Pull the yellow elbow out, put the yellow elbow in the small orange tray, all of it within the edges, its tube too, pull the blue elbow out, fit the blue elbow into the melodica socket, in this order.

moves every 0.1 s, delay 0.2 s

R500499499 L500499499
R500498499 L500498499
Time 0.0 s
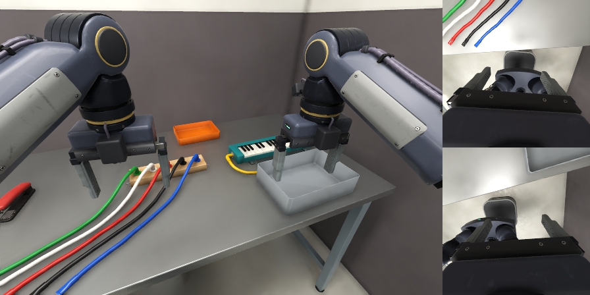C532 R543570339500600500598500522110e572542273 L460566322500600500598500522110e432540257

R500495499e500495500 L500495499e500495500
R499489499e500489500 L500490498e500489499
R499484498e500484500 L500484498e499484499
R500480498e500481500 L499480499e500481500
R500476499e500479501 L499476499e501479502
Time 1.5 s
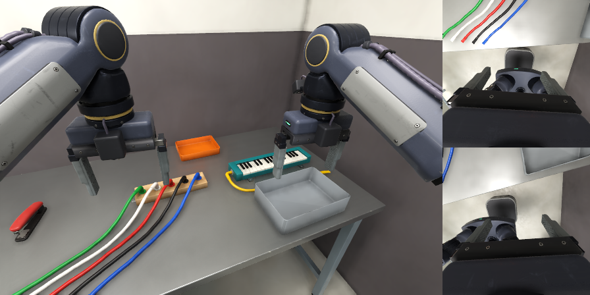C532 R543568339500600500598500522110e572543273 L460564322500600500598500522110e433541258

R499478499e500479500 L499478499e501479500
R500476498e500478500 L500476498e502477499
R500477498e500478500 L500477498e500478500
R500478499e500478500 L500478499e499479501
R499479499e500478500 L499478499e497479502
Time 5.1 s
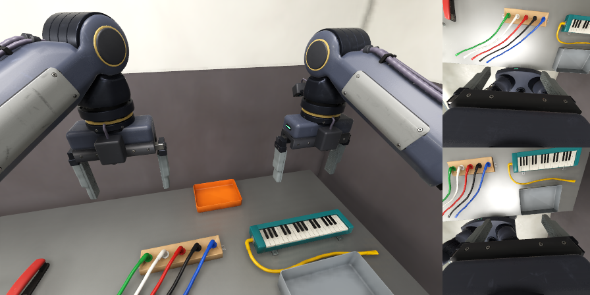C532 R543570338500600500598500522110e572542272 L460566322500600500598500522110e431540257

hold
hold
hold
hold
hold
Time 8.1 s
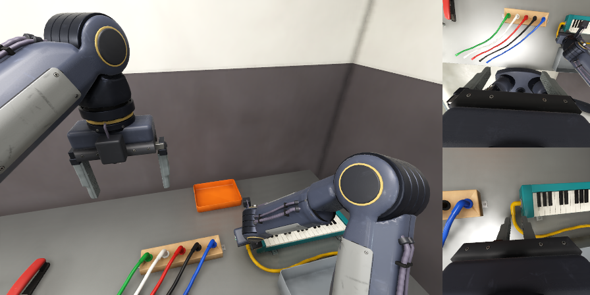C532 R526669368507590543596483521023e558554311 L460566322500600500598500522110e432540257

hold
hold
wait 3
R499499498
hold
hold
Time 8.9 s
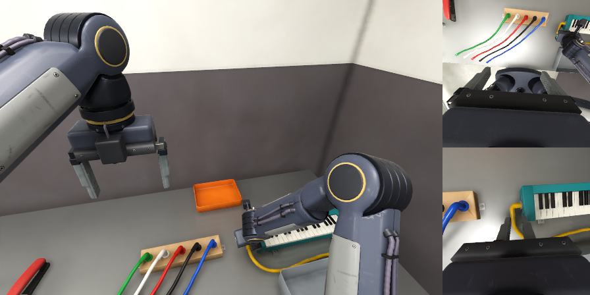C532 R527672370507590543596483520023e557556314 L460566322500600500598500522110e432540257

R500499499
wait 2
R500503500501500500500
R499508501
R498516502502500500500
R498522503503500500500
R498525504503500501500
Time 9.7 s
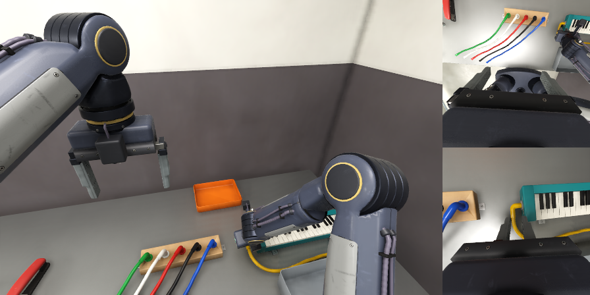C532 R526674370507590544596483520023e556557315 L460566322500600500598500522110e431540257

R498523505503500501500
R500518506
R501514506
R501509505
R500506502
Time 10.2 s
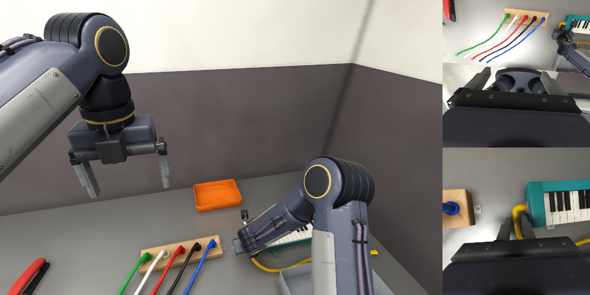C532 R526686373506588547597483519023e552565324 L460566322500600500598500522110e432540257

hold
R500500500
hold
R500499499
R500499499500500500476
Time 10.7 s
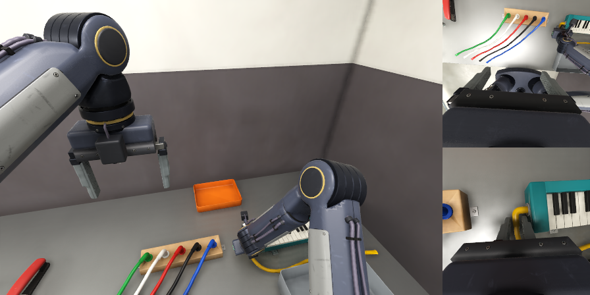C532 R526689375506588547597483519023e552568327 L460566322500600500598500522110e432540257

R500499499
hold
hold
hold
hold
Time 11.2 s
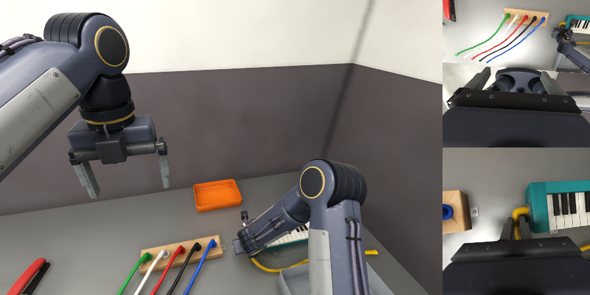C532 R526689375506588547597483520014e552568327 L460566322500600500598500522110e432540257

hold
R498499498498500500500
R496498497496499500500
R493498497492498499500
R491497496490497499500
R488497496488497500500
R487497496488497500500
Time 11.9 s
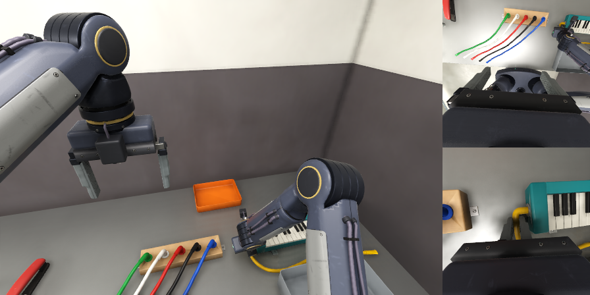C532 R525688375508591540596483521014e550566326 L460566322500600500598500522110e431540257

R485497495490497501500
R484498495492497501500
R489499496495500498500
R492499497497503496500
R495499497499503497500
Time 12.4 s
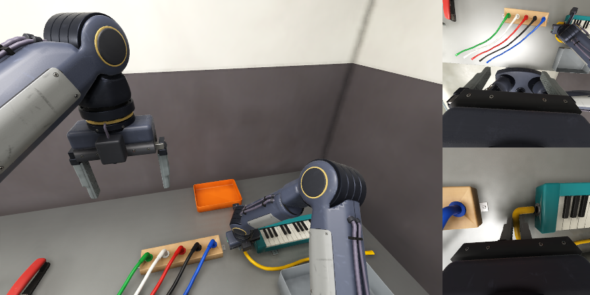C532 R520687373508597524595486527014e553569328 L460566322500600500598500522110e432540257

R498498499
hold
hold
R500493497
R501484493
R502469488
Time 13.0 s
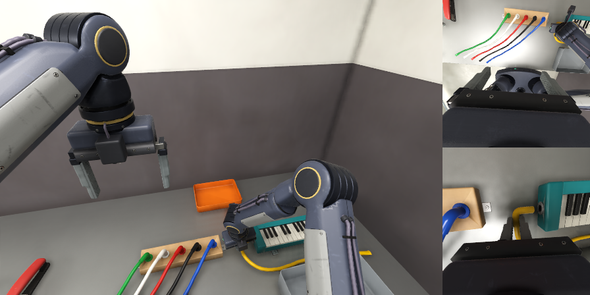C532 R519687373512597522596483524014e550569328 L460566322500600500598500522110e432540257

R504458484
R506449485503500502500
R507448488506499503500
R509445492509498505500
R510445496512497507500
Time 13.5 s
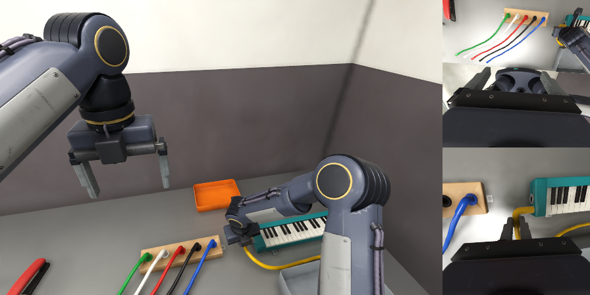C532 R520671367511596524596483524014e556558317 L460566322500600500598500522110e432540257

R512444498514497509500
R512444499515497509500
R511444499515497509500
R511443499515497509500
R511444499515497509500
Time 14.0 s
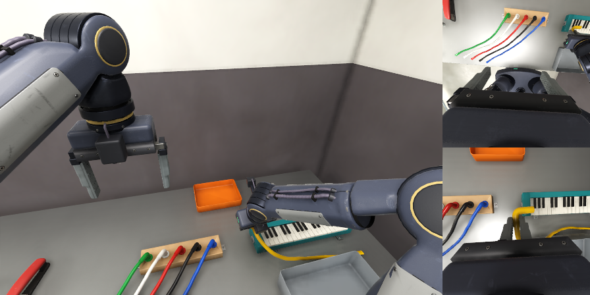C532 R526642365497589545596490526014e568545289 L460566322500600500598500522110e431540257

R511443499515497509500
R512443498515497509500
R512442498515497509500
R511443498515496509500
R511443498515496508500
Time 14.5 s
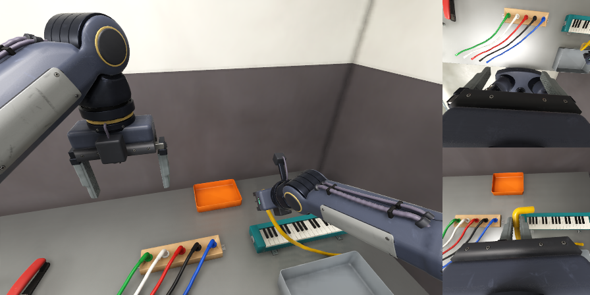C532 R532612365480572566596499529014e573542259 L460566322500600500598500522110e431540257

R510445498514497508500
R509447498513498507500
R506453499511499505500
R503455499509499504500
R500459499507499503500
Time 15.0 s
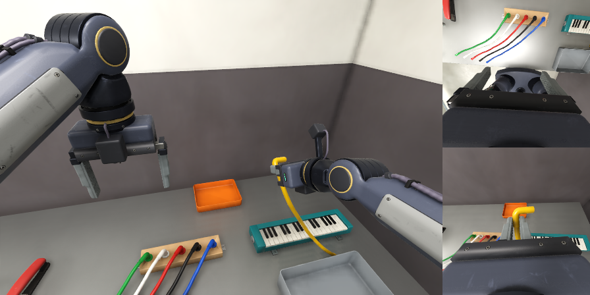C532 R537583365467549580593505535014e579547243 L460566322500600500598500522110e431540258

R498462499506499502500
R491463498506500502500
R481463497506500502500
R469464497506500502500
R459466498505500502500
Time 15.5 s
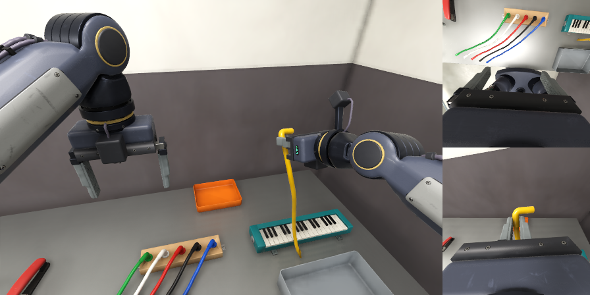C532 R537562365463537586593505537014e580548240 L460566322500600500598500522110e431540257

R454467501506499502500
R454468506507499502500
R458473513507498502500
R466480519506498503500
R477489526506498503500
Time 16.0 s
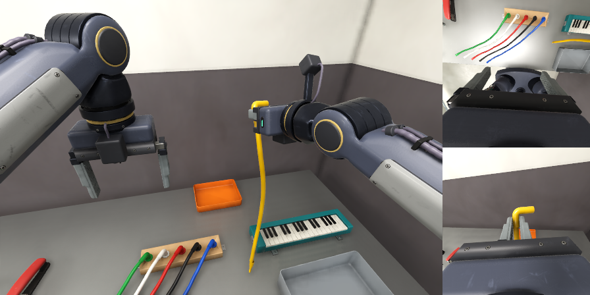C532 R517544365462526589592504538014e574544245 L460566322500600500598500522110e432540258

R483495533506498502500
R486499538506498502500
R485500542506497502500
R484500547506497503500
R484499549507497503500
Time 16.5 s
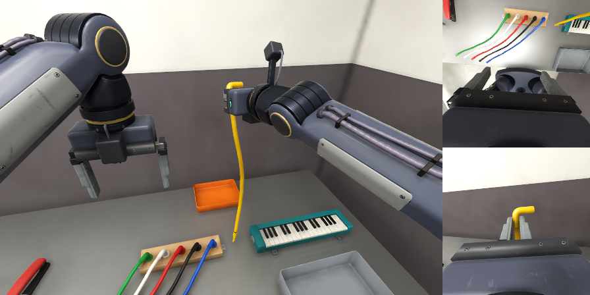C532 R504539381458516589591504542014e572541264 L460566322500600500598500522110e432540257

R483499550507497503500
R483500550507497502500
R483500549507497502500
R484499547507498502500
R485499543507498502500
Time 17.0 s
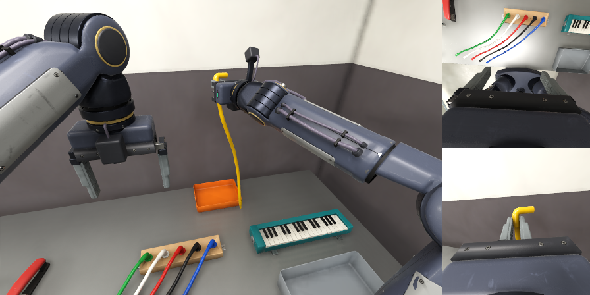C532 R495540407453504588588504547014e571548295 L460566322500600500598500522110e431540257

R487500538506498502500
R489503533505498502500
R490506529505498502500
R491511524504499501500
R492516519503499501500
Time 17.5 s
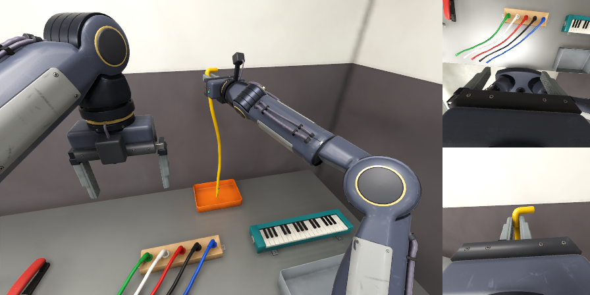C532 R488541430449494586586503551014e563560317 L460566322500600500598500522110e431540257

R491517512
R490518505501499500500e482494499
R489515499e476485490
R487512492499499499500e477483487
R482509485498499499500e480483486
